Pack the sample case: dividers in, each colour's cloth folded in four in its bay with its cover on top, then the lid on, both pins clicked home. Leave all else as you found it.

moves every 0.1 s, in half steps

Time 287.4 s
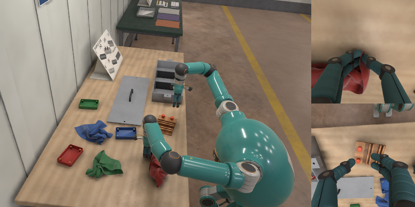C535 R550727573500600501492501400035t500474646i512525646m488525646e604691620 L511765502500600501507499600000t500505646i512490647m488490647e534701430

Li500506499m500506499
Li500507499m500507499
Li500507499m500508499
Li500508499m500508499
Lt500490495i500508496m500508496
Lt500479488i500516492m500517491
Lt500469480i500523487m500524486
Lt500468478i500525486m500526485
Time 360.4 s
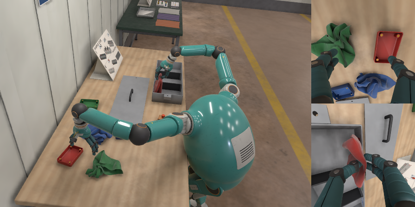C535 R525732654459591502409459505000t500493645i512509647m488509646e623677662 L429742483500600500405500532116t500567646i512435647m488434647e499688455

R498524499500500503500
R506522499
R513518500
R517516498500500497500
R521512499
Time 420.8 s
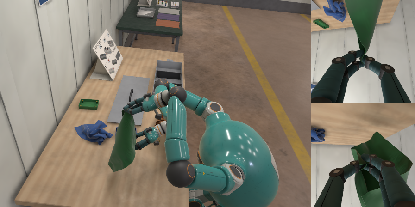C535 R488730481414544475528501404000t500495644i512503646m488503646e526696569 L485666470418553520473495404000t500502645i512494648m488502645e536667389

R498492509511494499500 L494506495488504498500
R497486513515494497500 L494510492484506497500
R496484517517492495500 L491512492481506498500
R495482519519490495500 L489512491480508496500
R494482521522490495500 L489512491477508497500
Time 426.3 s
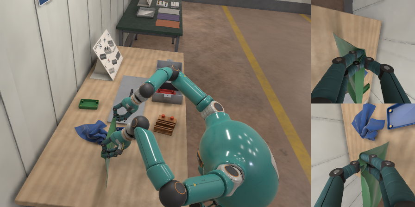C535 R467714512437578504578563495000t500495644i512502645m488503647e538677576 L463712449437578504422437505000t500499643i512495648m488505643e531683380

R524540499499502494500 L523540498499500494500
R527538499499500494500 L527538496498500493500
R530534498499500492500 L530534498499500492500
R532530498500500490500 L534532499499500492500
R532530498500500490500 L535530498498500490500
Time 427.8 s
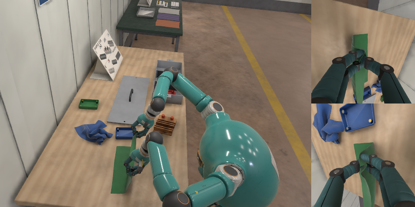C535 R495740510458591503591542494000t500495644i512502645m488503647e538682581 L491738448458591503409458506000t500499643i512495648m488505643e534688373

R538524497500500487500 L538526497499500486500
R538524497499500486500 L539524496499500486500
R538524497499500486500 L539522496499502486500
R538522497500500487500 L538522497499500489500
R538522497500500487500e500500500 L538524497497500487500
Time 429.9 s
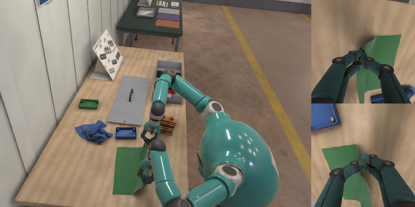C535 R510751509487599501599513495000t500495644i512502645m488503647e536686581 L509750446485599508401485505000t500499643i512494649m488505643e536692369

R470492496498494480500 L484496495514498486500
R470492496499494479500 L484496495514498486500
R467494496500496482500 L481498495516498487500
R466498498501496483500 L478498495516498487500
R467500496500496482500 L479500494516498487500
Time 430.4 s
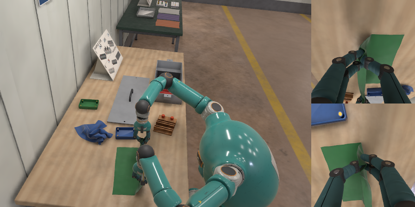C535 R502749508506600500600494499000t500495644i512502645m488503647e531690576 L504749445498598522400498501000t500499643i512494649m488505643e539695365

R467502496498496483500e483508473 L478502495516498487500m500514492
R468506498500496484500e483508471 L478506495517500485500
R468508498501496486500e483512471 L477508494517500485500
R468512498502496488500 L474510494516500487500
R470512499500496490500 L473512496517502488500
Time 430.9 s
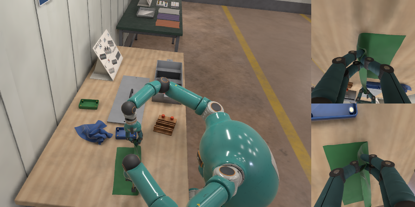C535 R493751507520598501598480503000t500495644i512502645m488503647e526693567 L498751444510592537401510502000t500499643i512494649m488505643e539699363

R470514499500496490500 L473514496516502490500
R470514499500498490500 L474516494513500490500
R473518499501498493500 L475518495512500492500
R474520500501498496500 L476520498509500495500
R476520501 L477520500505500497500
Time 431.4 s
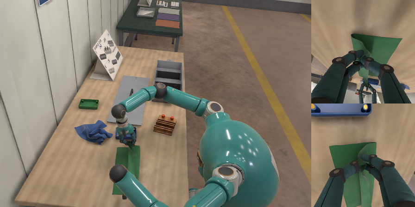C535 R486756507527596502596473505000t500495644i512502645m488503647e523698560 L491756443518587547402518504000t500499643i512494649m488505643e537704364

R480518499i500481490 L482520500
R483516499 L484516500
R487512500 L489512501
R493508499 L493508499
hold
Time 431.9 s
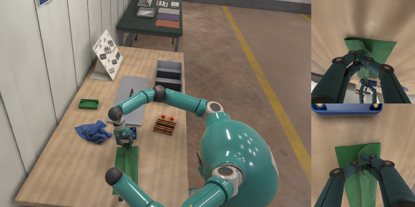C535 R482759507527596502596473505000t500495644i512502645m488503647e521701557 L487759443518586547402518504000t500499643i512494649m488505643e534706366

hold
R500500500
R500500500498500499500
hold
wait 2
R497500500501500498500 L499500502501500498500
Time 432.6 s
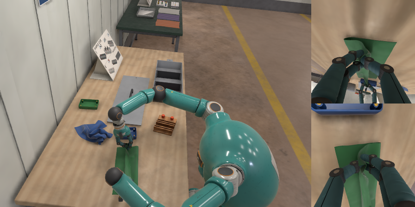C535 R482759507527596501596473505000t500495644i512502645m488502646e521701557 L487759443518586547402518504000t500499643i512494649m488505643e535706366

R497502500501500496500 L497502500501500496500
R493504499500500490500 L494504501501500493500
R490504500500500487500 L492504501500500490500
R490504497500500487500 L490504500500500490500
R491504498502500488500 L490504500500500490500
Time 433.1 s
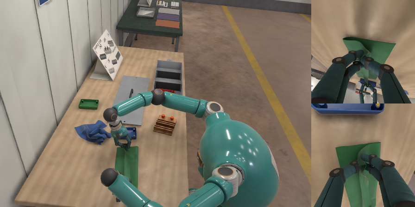C535 R481760507536593501593464505000t500495644i512502645m488502646e520704550 L486760443524585547403525504000t500499643i512494649m488505643e532707369

R494502501502498491500 L494504501501500493500
R497502500501498493500 L497504500501500496500
R498500499500500497500
hold
hold
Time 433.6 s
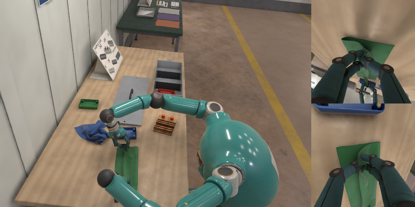C535 R480760506541591502591459505000t500495644i512502645m488502646e519705546 L485761443527584548404528505000t500499643i512494649m488505643e530709370

hold
hold
hold
R499500502
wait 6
Lt500479486i500524486m500511493
L500498500500500503500t500500497i500505494m500492501
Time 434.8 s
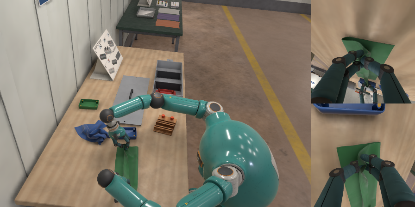C535 R480760507540591502591460505000t500495644i512502645m488502646e519705546 L485761443527584548404528505000t500499643i512494649m488505643e530708370

L498498499499500507500t500526503i500477499m500466505
L497496500500500510500t500540503i500470499m500454504
L499496502500500510500t500544504i500470499m500450505
L500496500498500509500t500534500i500477498m500466500
L498496499501500508500t500514499i500488499m500488499
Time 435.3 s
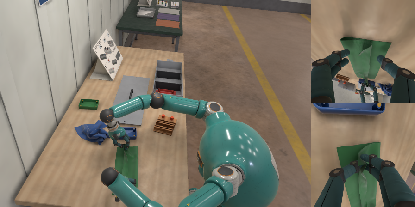C535 R480760507540591502591460505000t500495644i512502645m488502646e519705546 L485760443520586547402520505069t500544645i512460647m488456646e532707368

L500498500501500508500t500503500i500495500m500498500
L501498498500500510500
L500496500500500510500
Re500500500 L498496499500500510500m500501500e508488494
L498498499498500509500
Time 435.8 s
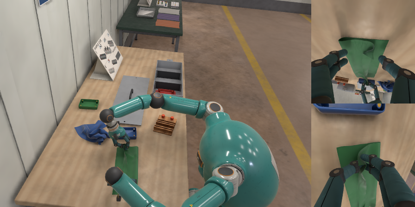C535 R480760507540591502591460505000t500495644i512502645m488502646e519705546 L484759443512588547401511505070t500544646i512457647m488456646e535705366

L500498500500500510500
L500498500501500508500
L500498500501500506500
L500498500499500504500
hold
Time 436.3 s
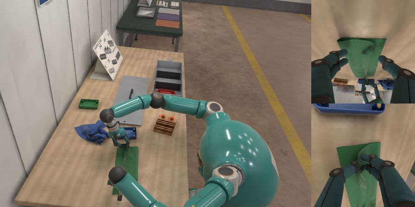C535 R480760507540591502591460505000t500495644i512502645m488502646e519705546 L484758443506588546400504505070t500544646i512457647m488457646e536704365

hold
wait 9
L493504499t500492500i500508500m500509500
L486508501t500488500i500512500m500512500
L482510503494504501500t500488500i500512500m500512500
L482510503487508503500t500497500i500503500m500502500
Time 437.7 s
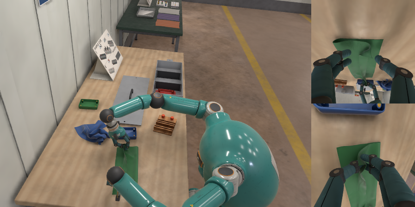C535 R480760507540591502591460505000t500495644i512502645m488502646e519705546 L482760443507589545400505506050t500534646i512467647m488467647e534705366

L487508503485510506500t500487497i500510498m500510498
L495506503485510506500t500497500i500502500m500502500
L496506502485510506500t500488497i500509498m500509498
L497506500486510504500t500502501i500500501m500500501
L497504500486510504500
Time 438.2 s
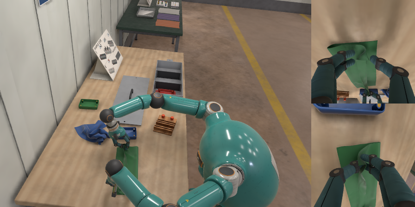C535 R480760507540591502591460505000t500495644i512502645m488502646e519705546 L479762443506595532401501515032t500524644i512475646m488474645e530704372

L497504503483510505500
L497506503483510505500
L499506502486508504500
L500504500489506504500
L502502501493504502500
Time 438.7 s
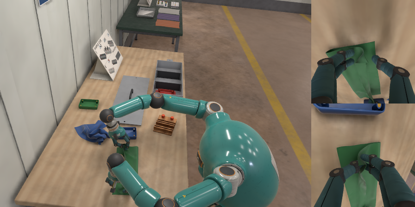C535 R480760507540591502591460505000t500495644i512502645m488502646e519705546 L479763443504598518403500523039t500529645i512473647m488472647e527703376

hold
hold
hold
Lt500495500i500506500m500505500
hold
Lt500495500i500506500m500505500
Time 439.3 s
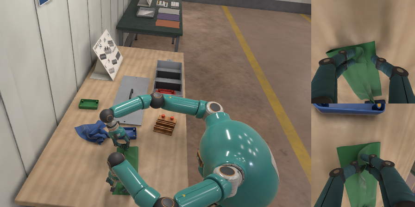C535 R480760507540591502591460505000t500495644i512502645m488502646e519705546 L479763443504598517403500524032t500525645i512476647m488475647e527703376

Lt500495500i500506500m500505500
Lt500495500i500506500m500505500
Lt500495500i500506500m500505500
Lt500495500i500506500m500505500
Lt500495500i500506500m500505500
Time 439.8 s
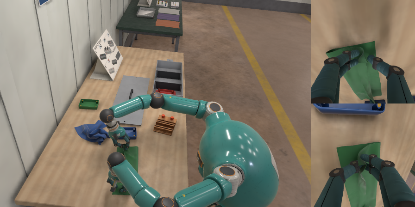C535 R480760507540591502591460505000t500495644i512502645m488502646e519705546 L479763443504598517403500524017t500518645i512485647m488482647e527703376

Lt500495500i500506500m500505500
Lt500495500i500506500m500505500
Lt500495500i500506499m500505500
Lt500495500i500506499m500505500
Lt500495500i500506500m500505500
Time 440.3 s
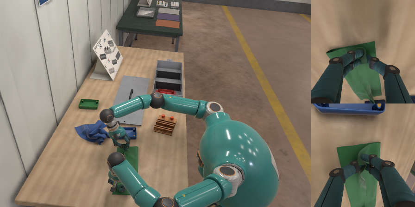C535 R480760507540591502591460505000t500495644i512502645m488502646e519705546 L479763443504598517403500524002t500510645i512493647m488489647e527703376

Lt500495500i500505500m500505500
Lt500495500i500505500m500505500
Lt500494500i500505499m500506500
Lt500495500m500506500
Lt500492497i500508497m500505498
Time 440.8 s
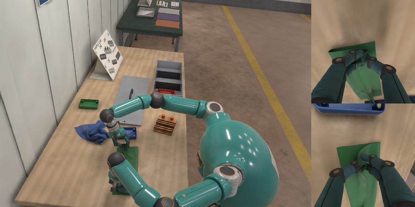C535 R480760507540591502591460505000t500495644i512502645m488502646e519705546 L479763443504598517403500524000t500508648i512494649m488494648e527703376

Lt500480490i500518492m500515493
Lt500471481i500525486m500523487
Lt500468479i500528484m500524486
hold
Li500526485
Lt500471481
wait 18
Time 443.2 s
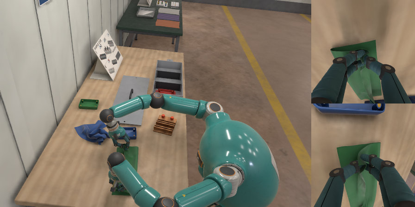C535 R480760507540591502591460505000t500495644i512502645m488502646e519705546 L479763443504598517403500524000t500504646i512497648m488499646e527703376

L498500499500500497500
L498500499498498493500
L500498497497494487500
L499496494498490480500
L499496494499488479500
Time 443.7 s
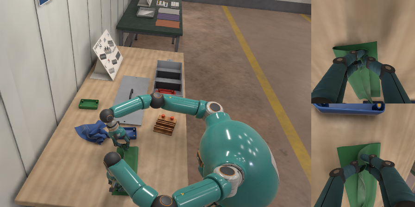C535 R480760507540591502591460505000t500495644i512502645m488502646e519705546 L479763443513598516402510519000t500504646i512497648m488499646e525703379

L499496494498488480500
L499496494496490479500
L499496494496490479500
L499498494496488479500
L501498493496488479500
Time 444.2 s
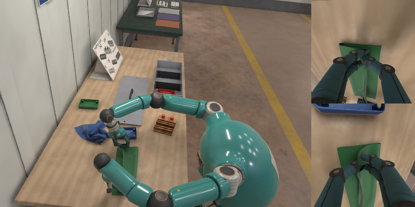C535 R480760507540591502591460505000t500495644i512502645m488502646e519705546 L479761441530594516405529508000t500504646i512497648m488500645e521705385

L501498493498488477500m500519489
L499496494498488477500
L499496494496490479500
L501498493496490479500
L501498493496488479500
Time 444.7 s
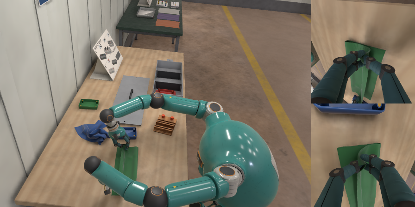C535 R480760506540591502591460505000t500495644i512502645m488503647e519705546 L480760440547587518412548497000t500504646i512497647m488501645e518708391

L499498492498488480500
L501500493497492485500
L501500496498496490500
hold
hold
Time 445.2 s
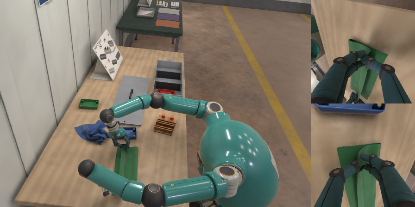C535 R480760506540591502591460505000t500495644i512502645m488503647e519705546 L480760439555581521419558491000t500504646i512498647m488501644e516710395

hold
L498502496499500502500
R497502503500500503500 L497504497498500506500
R495502503501500506500 L496504499498500512500
R495502503501500508500e504488514 L493504499499500514500
R495504503501500511500 L493506499499500517500e508486481
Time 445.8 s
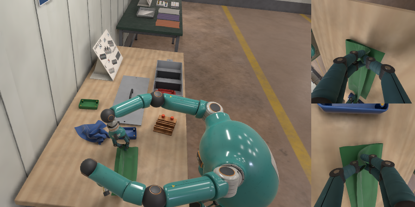C535 R479761506536593502593464505000t500495644i512502645m488503647e519704547 L479761439548585520414551491000t500504646i512497647m488501644e517709393

R495504503500500510500 L493508499499500517500
R495502503499500507500 L493504499499500514500
R496504505501502506500 L496506499498500509500
hold
hold
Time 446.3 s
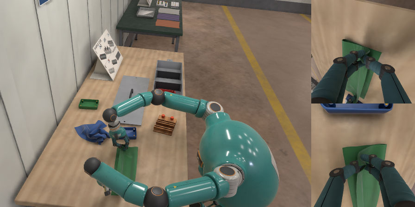C535 R478762506531595501595469505000t500495644i512502645m488502646e520703550 L478762440541589520410543490000t500503646i512497647m488501645e519707390

hold
Rt500520487i500486492m500482490 Lt500477484i500520488m500514492
Rt500498498i500507500m500505498 L500498497500500503500t500498495i500500496m500494499
R500500503500500503500t500472502i500528503m500525501 L500498497499500504500t500523500i500481499m500472502
R500498503501500506500t500465503i500534503m500538501 L500498497499500507500t500530501i500474500m500466503
R500498500501500506500t500465501i500530501m500535500 L500498500500500510500t500532501i500473500m500467502
R500498500501500506500t500481499i500521499m500522499 L500496503500500510500t500517500i500480500m500483500
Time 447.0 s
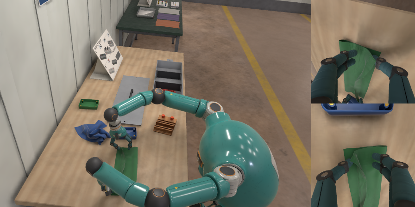C535 R478761507528596502596472505052t500464646i512532648m488534647e520702552 L477762439537591519408539490041t500531646i512475647m488470647e520706387

R500496500499500507500t500492499i500511499m500509499 L500494500500500510500t500506500i500489500m500494500
R500494500498500509500 L500496500500500513500
R502496501498500512500 L500496500499500514500i500499500
R502496501498500512500 L500496500499500514500
R499496502500500510500 L500496500500500516500
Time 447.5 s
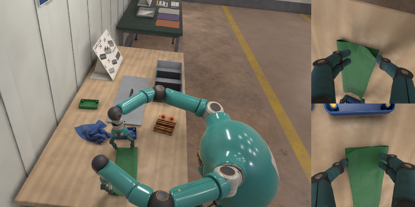C535 R478760507519598501598481505070t500456645i512543647m488543646e522700557 L477761439525595519404528490055t500537646i512465647m488464647e523703383

R499496502501500508500 L501496498500500516500
R500496500499500507500 L501496498500500513500
R500498500499500507500 L500496500500500510500
R499500502501500506500 L500498500499500507500
R499498502499500504500 L500498500499500504500
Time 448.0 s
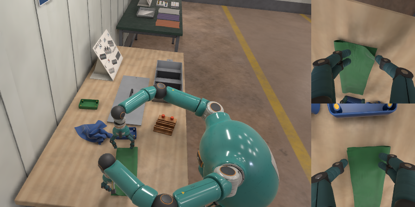C535 R477760507512599501599488505070t500456645i512543647m488543646e523698560 L477760439515597518402517490055t500537646i512465647m488464647e525701378

R500498500500500503500 L500498500500500503500
L500500500500500503500
hold
hold
hold
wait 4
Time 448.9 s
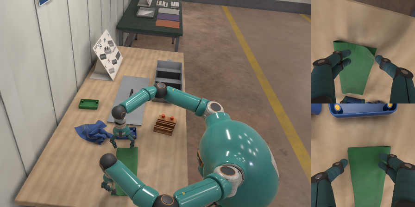C535 R477759507511599501599489505070t500456645i512543647m488543646e523698560 L477760439513598518402515490055t500537646i512465647m488464647e526701378

R500494500499504504500 L500492497t500508500i500491500m500492500
R501484498499508507500 L501480496t500517500i500483500m500484500
R505474494500514510500 L502464491t500523500i500476500m500477500
R507470488501522511500 L501454486499504502500t500520500i500477500m500477500
R506474487501528508500 L505454475497508503500t500515499m500485499e511474493
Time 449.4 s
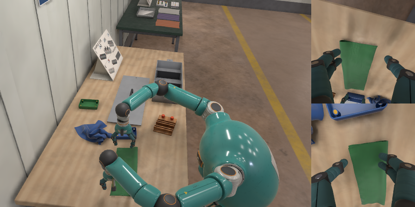C535 R478754505503600500600497491070t500456645i512543647m488543646e524695563 L477751436512598517401514492105t500561646i512439647m488439648e527699377

R504482483501528506500 L507460467496512505500t500509499
R504490480500530503500e502484488 L507468462496516505500
R504494480500530503500 L509474461496518505500t500502500
R505494481500530503500 L507476462495518506500t500500501
R505496481500530500500 L507476462495518506500t500499500
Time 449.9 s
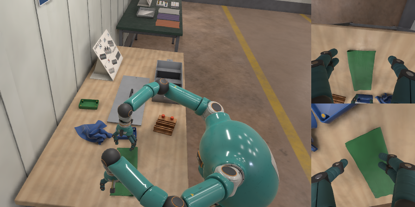C535 R479751500500600500593500463070t500456645i512543647m488543646e525691560 L479743426509599512401508507115t500567646i512435647m488435647e532694372

R504498480500530500500 L509476461493518505500t500499500
R504498480500530500500 L507478459493518505500
R504496480500528500500 L506478461495518506500
R504496480500528500500 L507476462495518506500
R504498480500530500500e500490484 L509476461495518506500
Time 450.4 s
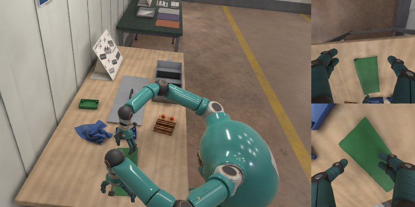C535 R480750495500600500579500439070t500456645i512543647m488543646e524690556 L482737415505600506403504524114t500566646i512435647m488435647e538692367

R505498481500530500500e500490484 L509478461495516506500
R505498478500530500500e500494484 L507478462495516503500
R505500478500530500500e500494484 L506480464495518503500
R504498480500530500500 L506480464495518506500
R504498480500530500500 L507482467496518505500
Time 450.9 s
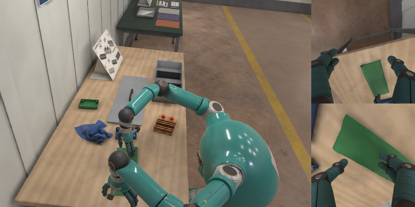C535 R481750489500600500558500419070t500456645i512543647m488543646e524688551 L483731404501600501408500539114t500566646i512435647m488435647e543690363

R505500478500528500500 L504486470495518503500
R503502477500528500500 L503488471495518503500
R505504475500530500500 L504488473497520503500
R505504475500530500500 L503490474497520503500
R503504474500530500500e500494477 L503492474496518502500
